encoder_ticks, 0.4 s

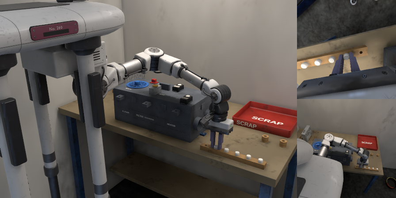R joints -6 95 102 106 -91 -78 -104, 575 -348 19, 0 1 -100, -8 100 1, 19. Torso joints 632. Base. Camera -447 -881 670, 70 61 -37, 65 -76 -2
1982,3127,3208,3259,1008,1165,860,19,632,0,0,2048

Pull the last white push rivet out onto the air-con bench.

1979,3132,3201,3263,1003,1160,860,34,632,0,0,2048
